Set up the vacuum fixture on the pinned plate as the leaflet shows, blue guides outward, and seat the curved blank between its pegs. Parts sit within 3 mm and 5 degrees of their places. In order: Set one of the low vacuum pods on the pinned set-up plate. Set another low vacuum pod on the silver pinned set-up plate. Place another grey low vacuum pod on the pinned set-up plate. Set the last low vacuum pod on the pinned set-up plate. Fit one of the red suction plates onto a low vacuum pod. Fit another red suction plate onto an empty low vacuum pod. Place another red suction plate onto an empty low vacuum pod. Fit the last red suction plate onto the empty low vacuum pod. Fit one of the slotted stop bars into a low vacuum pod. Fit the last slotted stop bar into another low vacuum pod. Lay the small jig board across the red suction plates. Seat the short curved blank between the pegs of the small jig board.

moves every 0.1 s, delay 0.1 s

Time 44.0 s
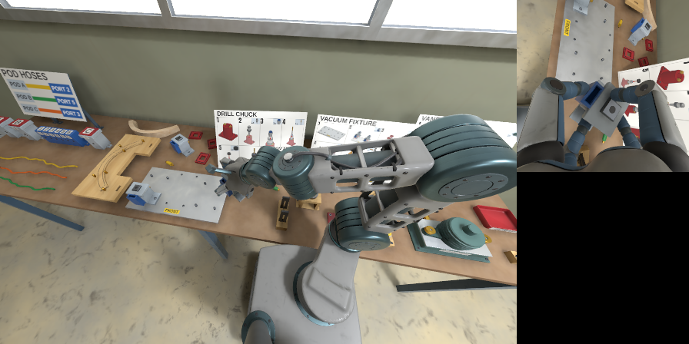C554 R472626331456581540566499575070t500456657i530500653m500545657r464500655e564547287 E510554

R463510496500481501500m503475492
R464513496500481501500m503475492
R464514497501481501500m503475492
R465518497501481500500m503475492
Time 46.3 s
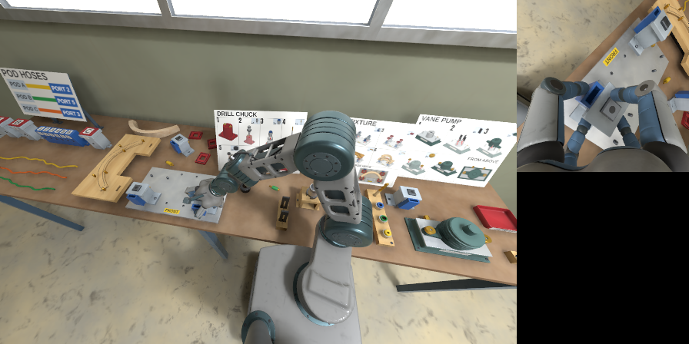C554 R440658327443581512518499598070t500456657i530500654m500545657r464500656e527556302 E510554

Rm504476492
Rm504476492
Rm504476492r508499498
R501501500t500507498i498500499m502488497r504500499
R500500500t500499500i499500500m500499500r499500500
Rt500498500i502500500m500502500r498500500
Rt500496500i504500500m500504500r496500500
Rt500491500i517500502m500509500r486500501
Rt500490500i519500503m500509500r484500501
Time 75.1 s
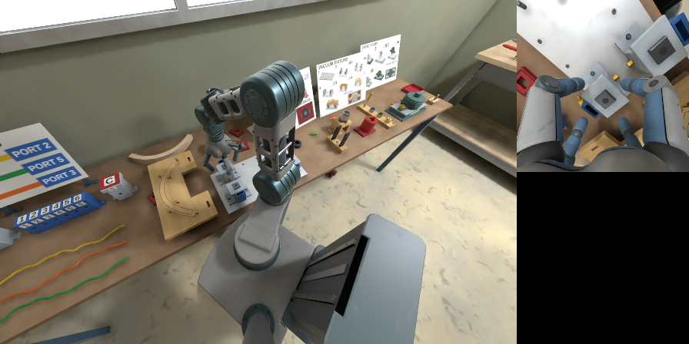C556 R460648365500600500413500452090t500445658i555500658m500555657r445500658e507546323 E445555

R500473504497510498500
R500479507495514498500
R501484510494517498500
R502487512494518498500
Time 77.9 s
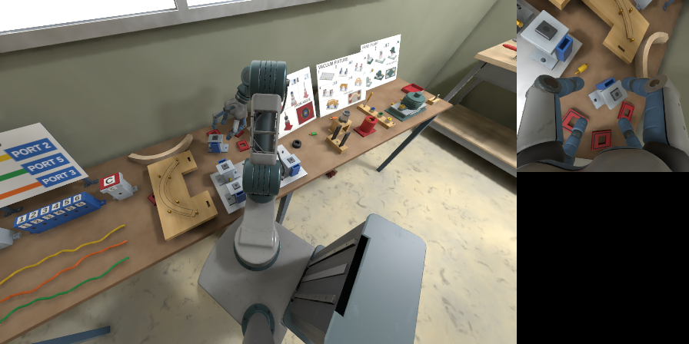C556 R459641409446583486475501597092t500445658i555500658m500555657r445500658e505559360 E445555

R490515504500517505500
R489515503500513504500
R490514501500509502500
R494509500501505501500
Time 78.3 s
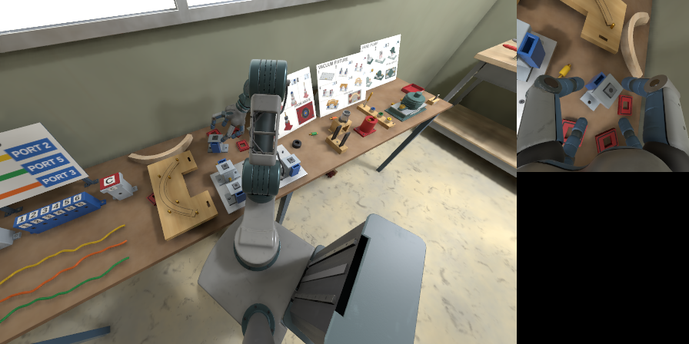C556 R455648411439579498497501600092t500445658i555500658m500555657r445500658e504558359 E445555

R497503500
hold
R500500500
R499501500
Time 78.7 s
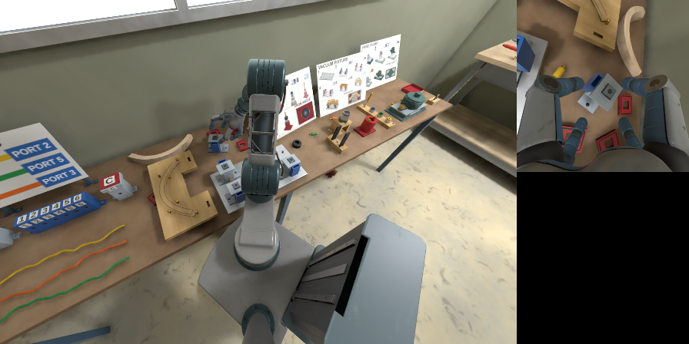C556 R454649411438579500500500600092t500445658i555500658m500555657r445500658e503557358 E445555

R494508499
R487517499
R481523500
R480525500
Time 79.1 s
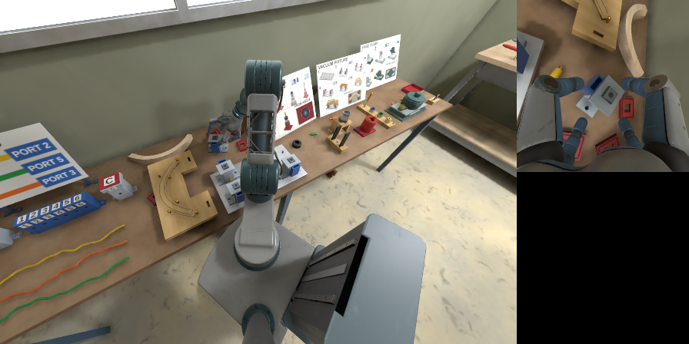C556 R449655411438579500500500600092t500445658i555500658m500555657r445500658e500560361 E445555

R484521500
R489514500500500500500
R494506500
hold
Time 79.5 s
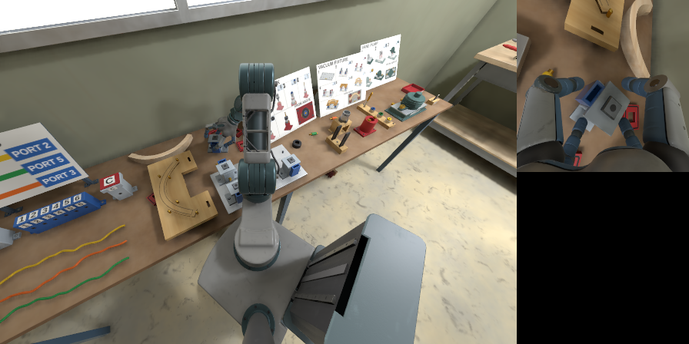C556 R444662411438579500500500600092t500445658i555500658m500555657r445500658e497562365 E445555

hold
Rt500506500i494500500m500494500r506500500
Rt500512500i488500500m500488500r512500500
Rt500512500i488500500m500488500r512500500
Rt500503500i497500500m500497500r503500500
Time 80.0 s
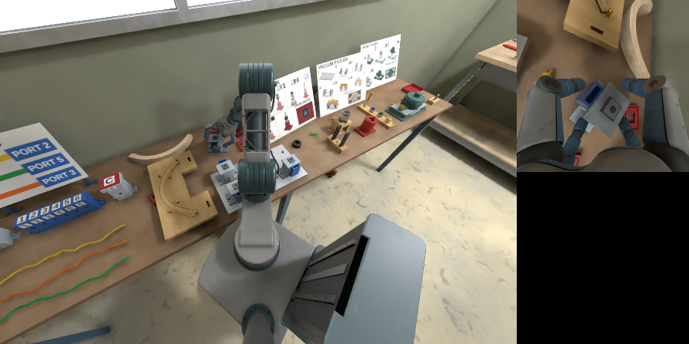C556 R444662411438579500500500600077t500452658i549500658m500549657r451500658e497562365 E445555

R500500500t500505498i492500498m500492498r508500498
Rt500513496i481500494m500480494r519500494
Rt500521493i469500489m500468489r531500489
Rt500521493i474500490m500468489
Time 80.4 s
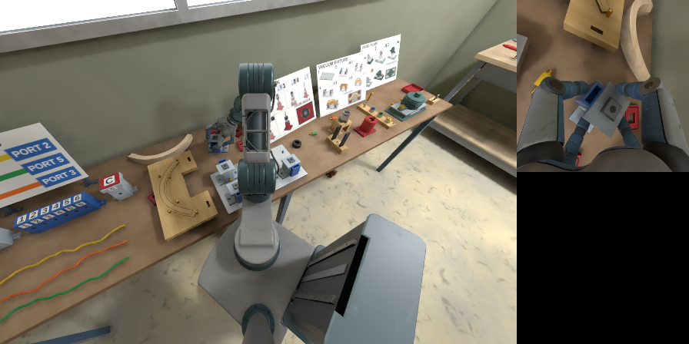C556 R444662411438579500500500600071t500455657i535500655m500545657r463500656e497562365 E445555

Ri486500495r520500493
Rt500520494i488500495m500470489r518500493
Rt500518495i488500496m500471490r517500494
Ri489500496
hold
R500499500i490500496m500472491r516500495
R500492500r515500495
R500484500
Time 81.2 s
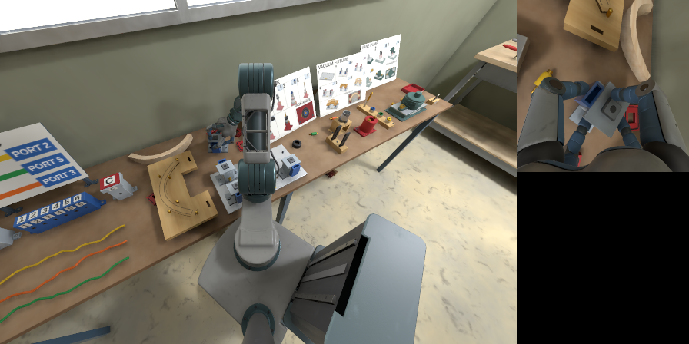C556 R444662411439579500500500600070t500456657i531500653m500545657r464500655e497562364 E445555

R500480500
R501480499e505494492
R501487499
Rt500517495i491500497m500473491r514500496
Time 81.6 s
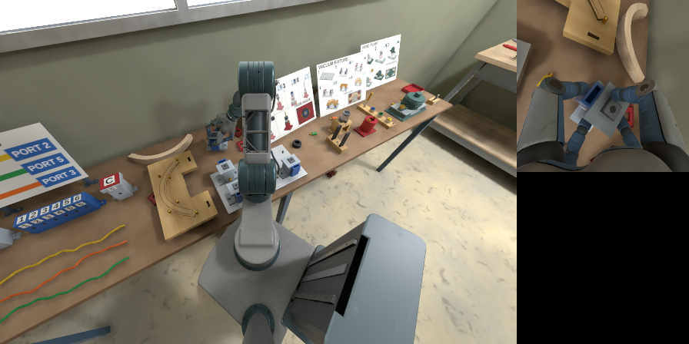C556 R444655411439579500500500600070t500456657i531500653m500545657r465500655e498559361 E445555

hold
R500498500
R501496500
R502487499500503500500
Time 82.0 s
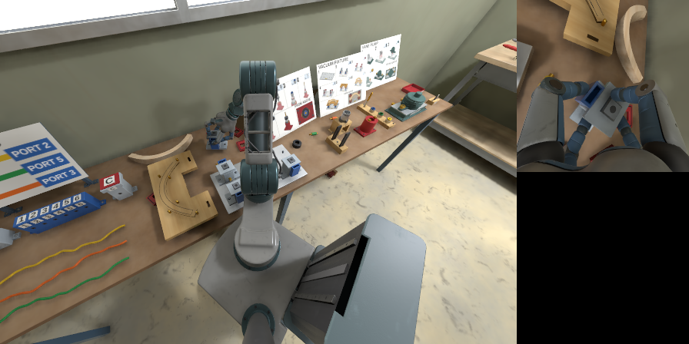C556 R444655411439579500500500600070t500456657i531500653m500545657r465500655e498559361 E445555

R504477499500506500500
R508474497500511500500
R512476497500516500500
R515480496501519500500
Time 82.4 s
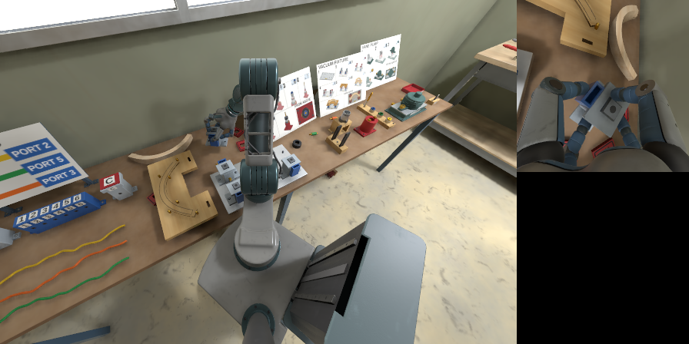C556 R446647411439579507512500599070t500456657i531500653m500545657r465500655e499553351 E445555

R517483496501519500500i492500498r513500496
R518486495500519500500
R519489496500519500500
R520491495500519500500
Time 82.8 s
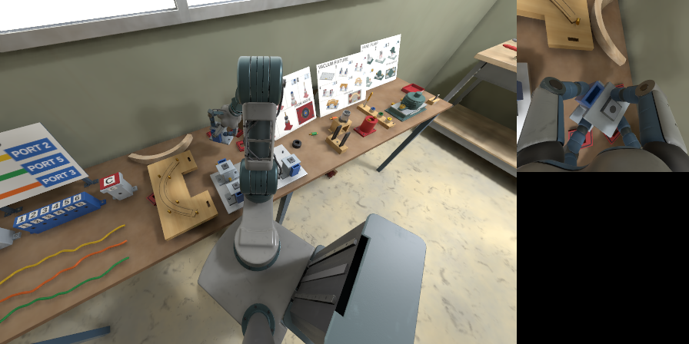C556 R453640409444579525540500592070t500456657i531500654m500545657r464500655e499548336 E445555

R520492495500519500500t500516496m500474491r512500496
R521493496500519500500i493500497
R520494495500519500500
R521495495500519500500r511499496
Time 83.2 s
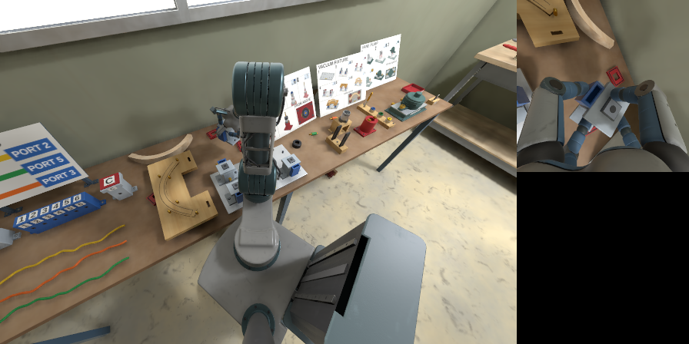C556 R462638408453579540565500576070t500456657i531500654m500545657r464500655e497546323 E445555

R521496495500519500500
R521497496500520499500
R519498496500518499500e498502478
R514498497500513500500e518501487
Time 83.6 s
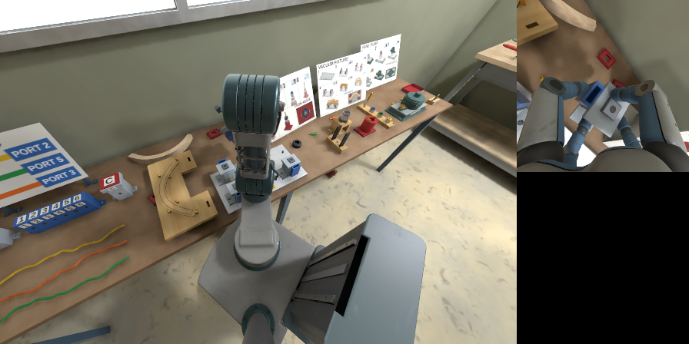C556 R471637407467579551584500554070t500456657i531500654m500545657r465500655e495547313 E445555

R511498498500509500500e533501493
R508498498500507500500e530501496
R506497497500506500500e521501497
R505497497501506500500e514502496
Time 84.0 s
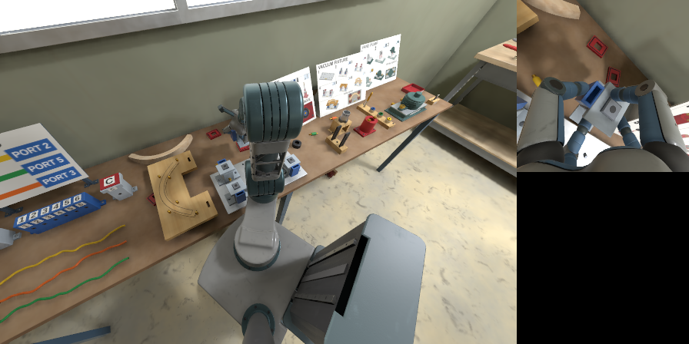C556 R476638406474579555591500542070t500456657i531500654m500545657r465500655e506547311 E445555

R507498498501506500500e512502497
R511498497500509500500e516501499
R516498496500515500500e519501498
R520498496500519500500e518501500
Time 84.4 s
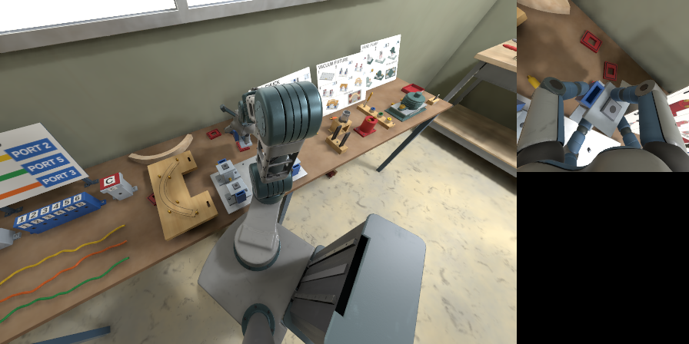C556 R480638405482579558595500530070t500456657i531500654m500545657r465500655e513547310 E445555

R520499495500519499500i494499498m501474491r510499497e512500502
R520498496500519499500e507500503
R520499496500519500500e503500504
R520498496500519500500e501501505
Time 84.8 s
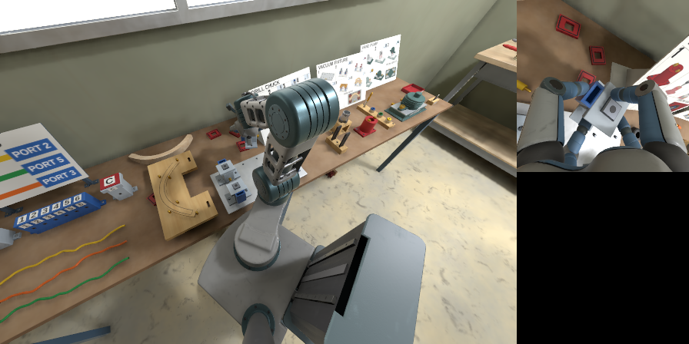C556 R489638404499580561600500502070t500456657i531500654m500545657r465500655e517547311 E445555

R520498495500519500500e500501507
R520498496500520500500e498499509
R521498496500520499500e496499511
R520497496500519499500e497500511
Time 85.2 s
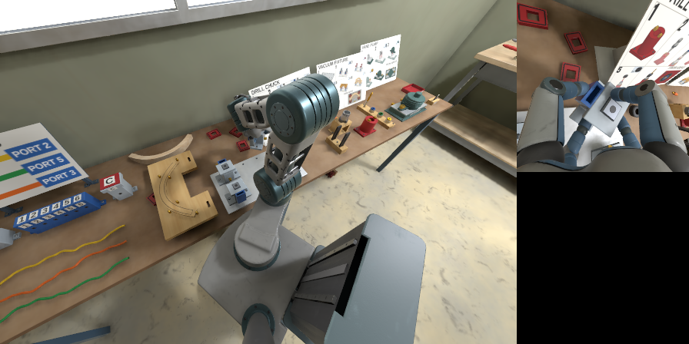C556 R499638402517580558596500472070t500456657i531500654m500545657r465500655e516546315 E445555

R520497496500519500500e496501511
R520497496500519500500e495500511
R520499497500519500500e493501512
R520500497500519499500e491502512
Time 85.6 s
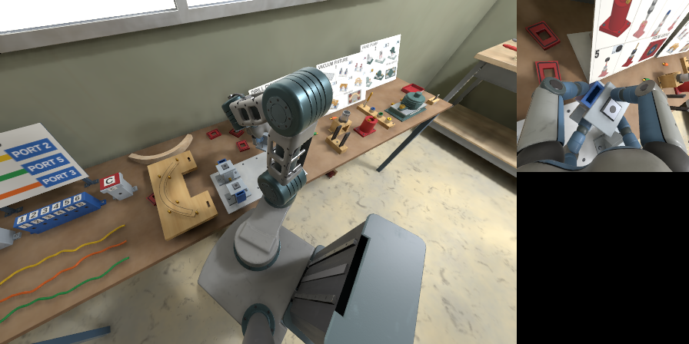C556 R508638400533580551584500446070t500456657i531500654m500545657r465500655e514546319 E445555

R520502497500519499500
R518506497500519500500i494499498m501474491r510499498
R516510497500519500500i494499498m501474491r510499498
R512516498500518500500i494499498m501474491r510499498
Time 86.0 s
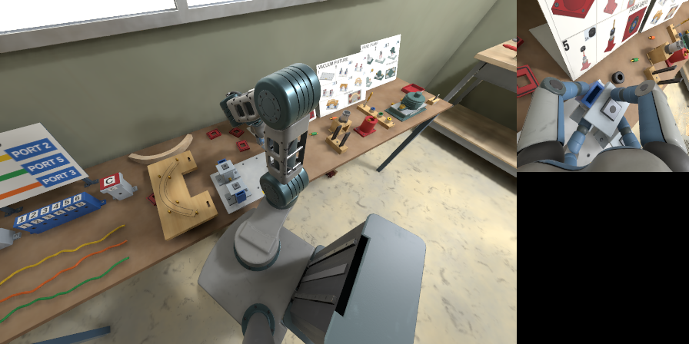C556 R517640399546580539565500424070t500456657i531500654m500545657r465500655e509547326 E445555

R508521498500516499500t500515496i494499498m501475491r510499497
R505523499500511499500i495499498m501475491r509499497
R502523499500505500500
R500515498500502500500i495499498m501475491r509499497
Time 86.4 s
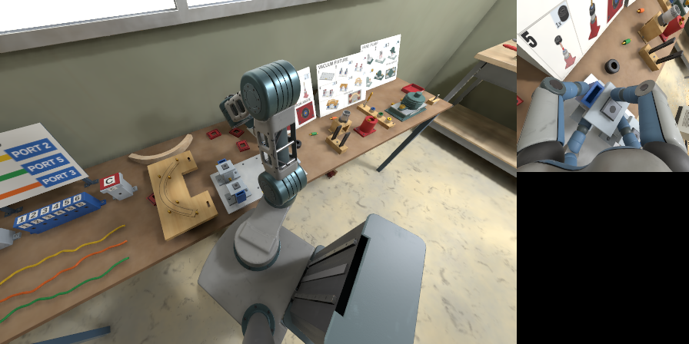C556 R520650398553580529549499413070t500456657i531500654m500545657r465500656e502550335 E445555

R500505498i495499498m501475491r509499497
Ri495499498m501475491r509499497
Ri495499498m501475491r509499497
Ri495499498m501475491r509499497
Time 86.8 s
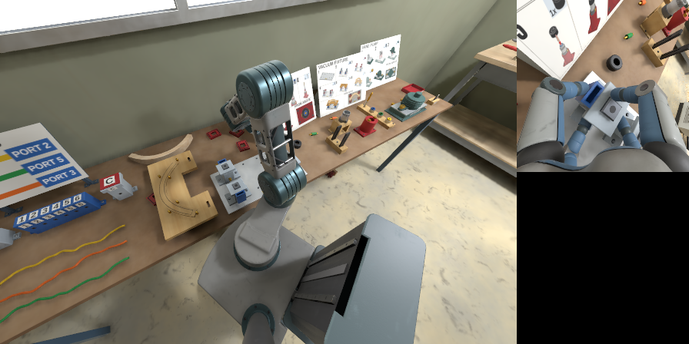C556 R520653398553580528548499412070t500456657i531500654m500545657r465500656e501551336 E445555

R499498500i495499498m501475491r509499497
Ri495499498m501475491r509499497
R499501500499500501500i495499499m501475491r509499497
R499503500i495499499m501475491r509499497
R500505499i495499498m501475491r509498497
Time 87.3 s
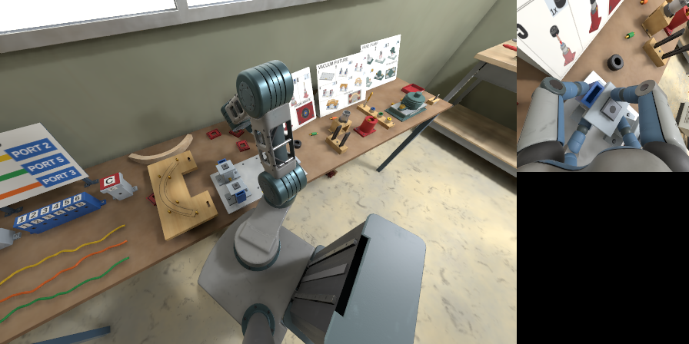C556 R520654399552581527548499412070t500456657i531500654m500545657r465500655e501551337 E445555

R500507499i495499498m501475491r509498497
R500507499i495498498m501475491r509498497
R499506500i495498498m501475491r509498497
R499502499i495498498m501475491r509498497
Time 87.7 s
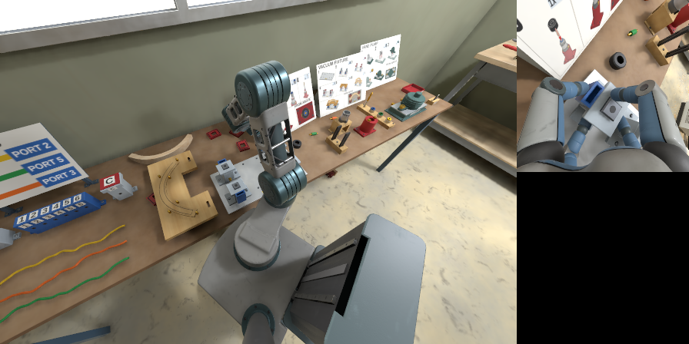C556 R520658398552581527548499412070t500456657i531500654m500545657r465500655e500552339 E445555

Ri495498499m501475491r509498498
Ri494498499m501474491r509498498
Ri494498499m501474491r509498498
R500501500t500510498i496499499m501483495r506499499
R500500500t500502499i499500499m500496499r501500499
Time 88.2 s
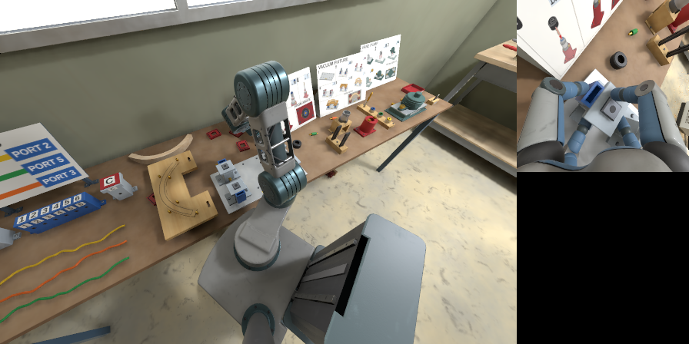C556 R520658399553580528548499412070t500456657i531500654m500545657r465500656e500552340 E445555

Rt500498500i502500500m500502500r498500500
Rt500496500i504500500m500503500r496500500
Rt500494500i510500501m500506500r490500501
Rt500491500i517500502m500509500r483500501
